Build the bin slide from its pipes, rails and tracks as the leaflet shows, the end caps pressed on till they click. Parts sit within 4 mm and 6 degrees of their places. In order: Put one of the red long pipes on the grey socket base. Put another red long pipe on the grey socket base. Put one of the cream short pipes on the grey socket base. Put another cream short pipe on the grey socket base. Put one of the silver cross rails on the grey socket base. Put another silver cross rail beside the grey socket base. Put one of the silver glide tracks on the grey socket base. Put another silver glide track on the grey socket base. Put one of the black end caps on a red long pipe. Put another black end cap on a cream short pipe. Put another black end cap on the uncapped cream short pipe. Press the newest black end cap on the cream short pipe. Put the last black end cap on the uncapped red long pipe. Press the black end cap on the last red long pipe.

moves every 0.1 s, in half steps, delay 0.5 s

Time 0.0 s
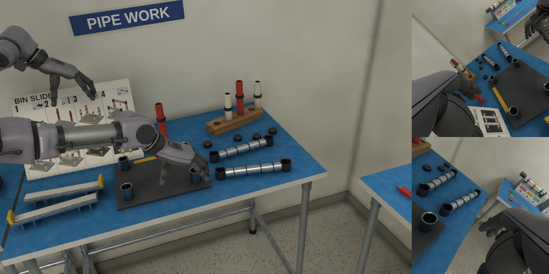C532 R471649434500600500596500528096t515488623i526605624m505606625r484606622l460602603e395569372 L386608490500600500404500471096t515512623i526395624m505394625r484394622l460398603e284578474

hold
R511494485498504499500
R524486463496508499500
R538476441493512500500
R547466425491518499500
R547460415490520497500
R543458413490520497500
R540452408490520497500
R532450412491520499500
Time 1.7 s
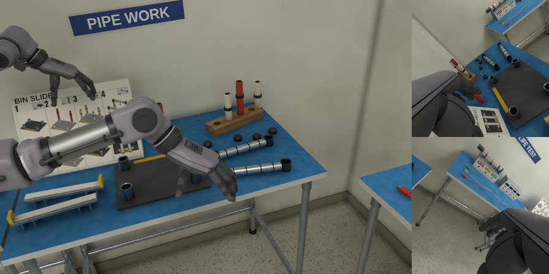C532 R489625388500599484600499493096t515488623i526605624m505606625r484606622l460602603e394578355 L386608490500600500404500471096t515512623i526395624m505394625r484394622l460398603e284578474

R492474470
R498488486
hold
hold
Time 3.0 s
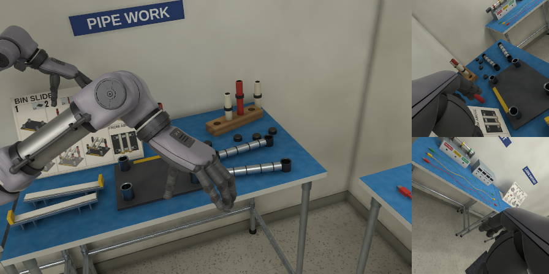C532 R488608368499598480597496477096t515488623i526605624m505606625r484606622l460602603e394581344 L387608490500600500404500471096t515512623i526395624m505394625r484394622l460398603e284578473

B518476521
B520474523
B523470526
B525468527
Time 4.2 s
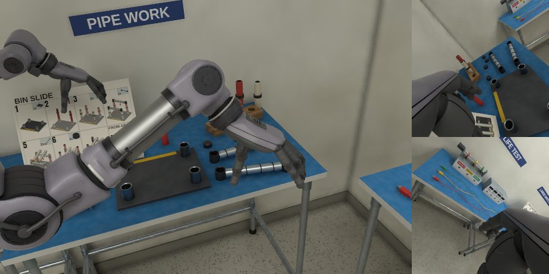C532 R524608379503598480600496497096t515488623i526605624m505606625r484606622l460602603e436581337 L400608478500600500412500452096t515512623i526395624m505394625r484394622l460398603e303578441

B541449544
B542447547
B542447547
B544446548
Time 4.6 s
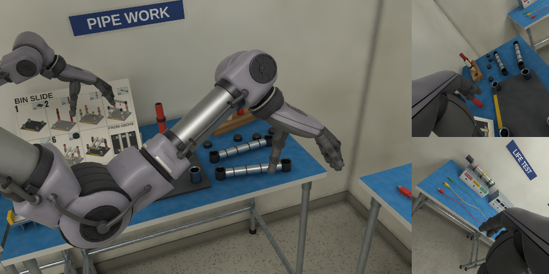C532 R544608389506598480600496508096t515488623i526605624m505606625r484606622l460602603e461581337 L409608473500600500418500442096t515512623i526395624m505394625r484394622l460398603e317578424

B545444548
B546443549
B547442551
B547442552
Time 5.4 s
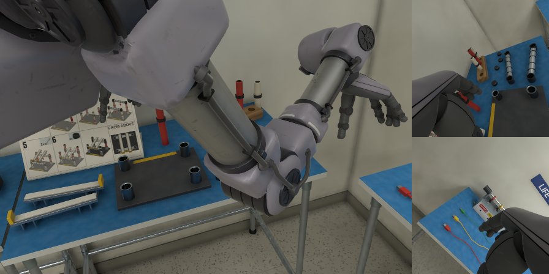C532 R586608421511598483593496536096t515488623i526605624m505606625r484606622l460602603e521581349 L433608464500600500438500422096t515512623i526395624m505394625r484394622l460398603e358578392

B548441552
B549439554
B548441552
B547442551
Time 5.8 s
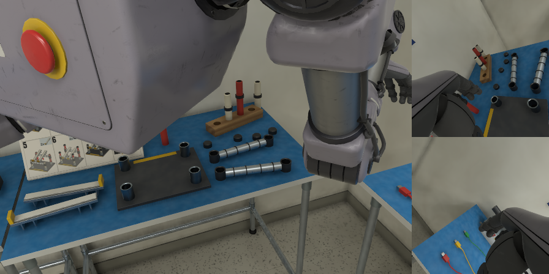C532 R604608444514598485586496550096t515488623i526605624m505606625r484606622l460602603e552581362 L447608462500600500451500413096t515512623i526395624m505394625r484394622l460398603e384578379

B547442551
B546442551
B545444549
B545445549
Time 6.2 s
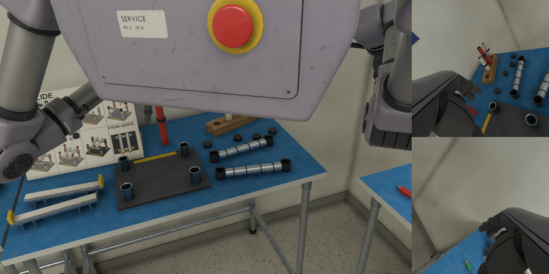C532 R619608470516598487577496563096t515488623i526605624m505606625r484606622l460602603e580581381 L460608462500600500466500406096t515512623i526395624m505394625r484394622l460398603e412578371

B545445548
B543447547
B542448546
B540450544
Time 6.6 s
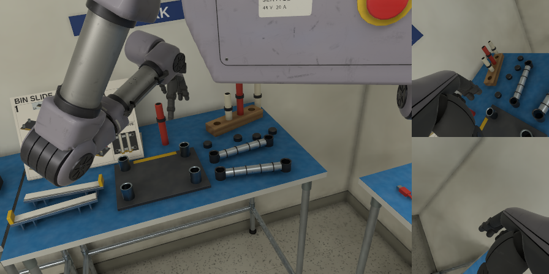C532 R629608496518598490567496574096t515488623i526605624m505606625r484606622l460602603e605581402 L474608465500600500480500402096t515512623i526395624m505394625r484394622l460398603e440578367

B539450543
B537453541
B536454540
B534457537
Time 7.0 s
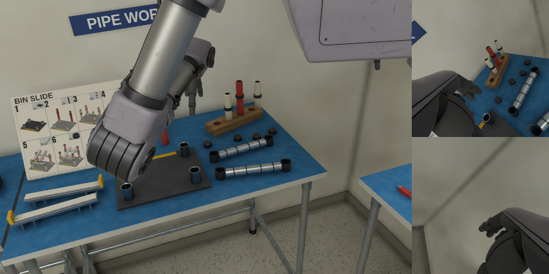C532 R635608522519598492556496583096t515488623i526605624m505606625r484606622l460602603e624581426 L485608469500600500494500400096t515512623i526395624m505394625r484394622l460398603e465578367

B533459536
B531461534
B528464531
B526466529
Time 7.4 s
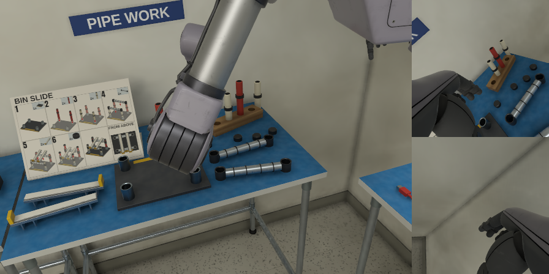C532 R637608545520598495545496589096t515488623i526605624m505606625r484606622l460602603e638581448 L495608474500600500507500400096t515512623i526395624m505394625r484394622l460398603e488578370

B524468528
B522471525
B521474523
B518477520
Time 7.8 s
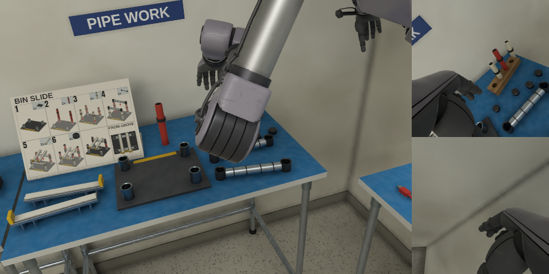C532 R637608565520598497535496593096t515488623i526605624m505606625r484606622l460602603e648581468 L503608479500600500517500401096t515512623i526395624m505394625r484394622l460398603e507578375

B516479518
B514482516
B511485513
B509488510
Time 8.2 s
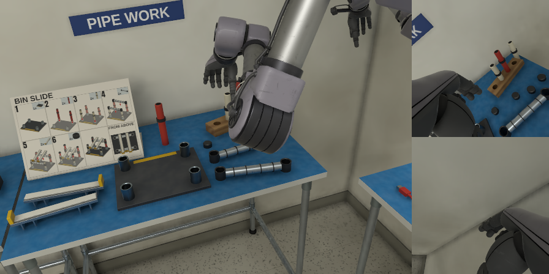C532 R635608579520598498528496596096t515488623i526605624m505606625r484606622l460602603e653581483 L508608483500600500524500403096t515512623i526395624m505394625r484394622l460398603e520578380

B506491507
B504494505
hold
hold
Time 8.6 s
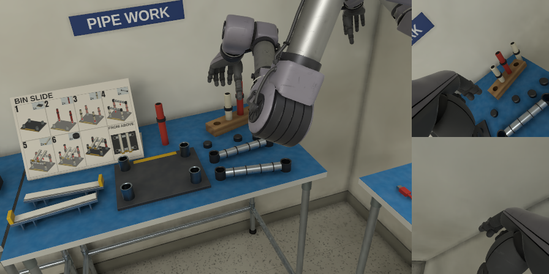C532 R633608588520598499523496597096t515488623i526605624m505606625r484606622l460602603e656581493 L511608486500600500529500404096t515512623i526395624m505394625r484394622l460398603e528578383

hold
hold
hold
R500502500 L500502500
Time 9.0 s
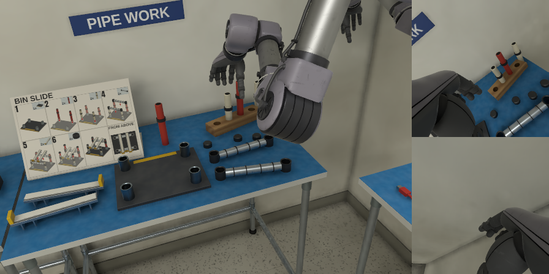C532 R633608591520598500522496598096t515488623i526605624m505606625r484606622l460602603e657581496 L512608487500600500531500405096t515512623i526395624m505394625r484394622l460398603e531578385

R500514500e500514500 L500514500e500514500
R500530500e500532500 L500530500e500530500
R501544498e500542500 L501544498e500542500
R500546500e500544500 L500546500e503544500
R500544500e500544500 L500544500e502544501
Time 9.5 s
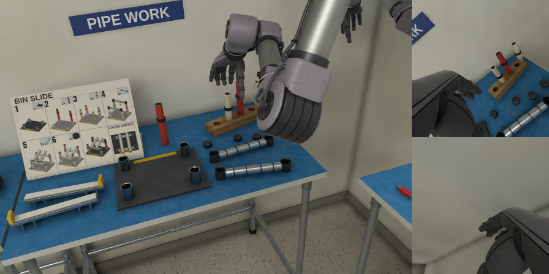C532 R633608590520598500522496598096t515488623i526605624m505606625r484606622l460602603e657581496 L512608487500600500531500405096t515512623i526395624m505394625r484394622l460398603e531578385

R500532500e499538502 L500532500e494536501
R500516500 L500514500
hold
R499498502
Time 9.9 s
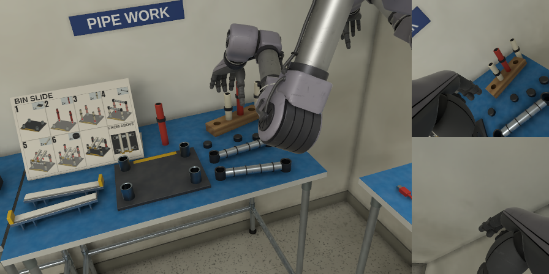C532 R633616590520598500522496598096t515488623i526605624m505606625r484606622l460602603e657589496 L512617487500600500531500405096t515512623i526395624m505394625r484394622l460398603e531586385

hold
hold
hold
Lr500502500
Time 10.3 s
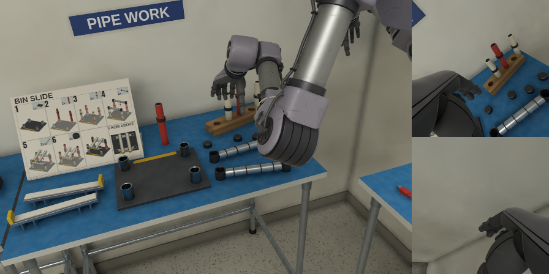C532 R633620590520598500522496598096t515488623i526605624m505606625r484606622l460602603e657594496 L512621487500600500531500405096t515512623i526395624m505394625r484394622l460398603e531591385

Lr502520501l502508504
Lr504552487l508536505
Lr505562457l512560485
Lr503543447l510554458
Lr501515459l505528454
Ll501506473
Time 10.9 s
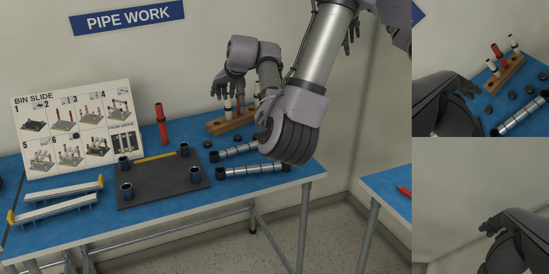C532 R633620590520598500522496598096t515488623i526605624m505606625r484606622l460602603e657594496 L512621487500600500531500405096t515512623i526395624m505394625r484399622l461399604e531591385

Lr500500495l500499490
L501500506t500499501i500501501m500502500r500500498l500499496
L503500530t500495501i500505501m500505500
L507500559t500492501i499508501m500508500
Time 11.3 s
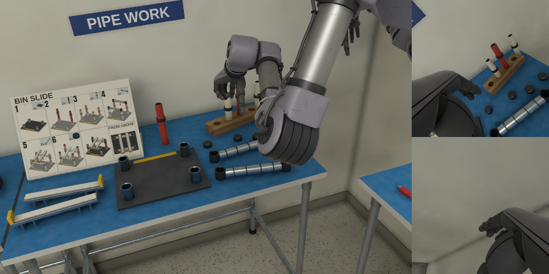C532 R633620590520598500522496598096t515488623i526605624m505606625r484606622l460602603e657594496 L512621487500600500531500405096t515512623i526395624m505394625r489460572l473464571e531591385

L510498589t500490501i499509500m500510500
L511498604t500489501i500506499m500511500
R500500500 L513496608t500489500m500511500
L515496609t500489500i500504499m500511500
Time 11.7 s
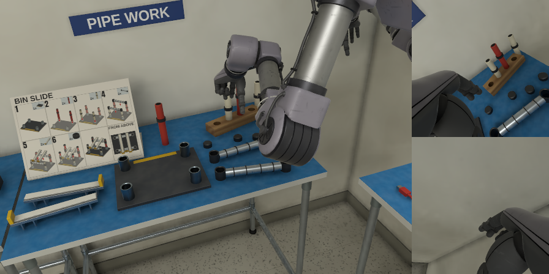C532 R633621590520598500522496598096t515488623i526605624m505606625r484606622l460602603e657594496 L512621489500600500531500405096t515510623i526397625m505396625r489460566l473463560e534594388

L514496614t500489500i499506500m500511500
L514498614t500489500i499509500m500511500
L512498610t500491500i499510500m500505500
L513498608t500497500i499510500m500505500
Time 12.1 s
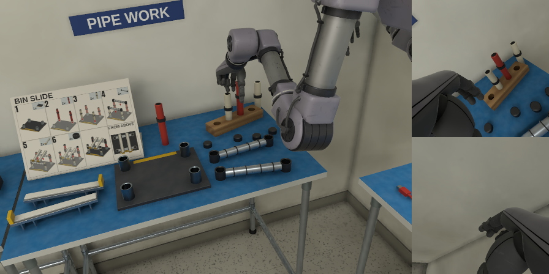C532 R633620590520598500522496597096t515488623i526605624m505606625r484606622l460602603e657594496 L515621510500600500531500405074t515498625i525408626m505409625r489460566l473462560e550605418

L513496608t500498500i500504500
L512500610t500499500i500504500
L511518601t500495499i500503499m500503499r500500499l500500499
L508538585t499500500i500502500m500501500r500499500
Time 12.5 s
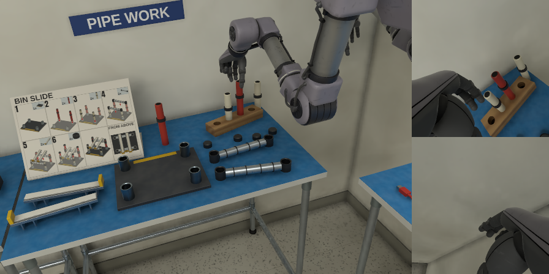C532 R633620590520598500522496597096t515488623i526605624m505606625r484606622l460602603e657594496 L518620534500600500530500405050t515485625i524417626m505421625r489460566l473462560e559602445

L504552552t499500500r500499500
L499552522t500501500m500499500r500500501
L499536502m500499500
hold
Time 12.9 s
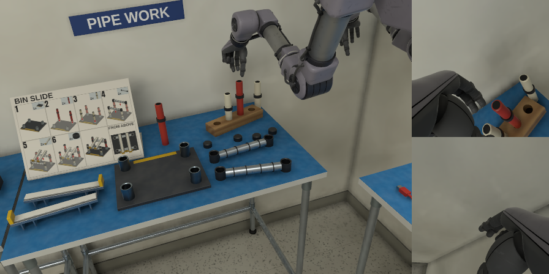C532 R633620590520598500522496597096t515488623i526605624m505606625r484606622l460602603e657594496 L521621557500600499530499405043t515482624i523424626m505424625r489460566l473462560e562593464

L498504499
hold
L498506499t500499500i500503499m500501500
L497524500t500495500i499507499m500505500
